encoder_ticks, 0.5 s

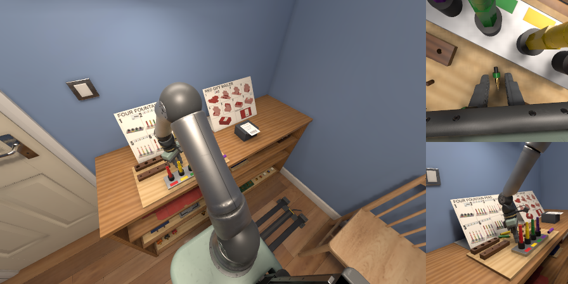R joints -2 37 4 106 -10 49 161, 505 17 27, -18 -11 -98, -51 86 0, 24. Torso joints 476. Base. Camera 1 107 690, 59 -37 -72, -53 -85 0
2031,2467,2093,3252,1932,2602,3885,24,476,0,0,2048

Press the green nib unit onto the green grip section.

2031,2466,2093,3253,1932,2601,3884,0,476,0,0,2048
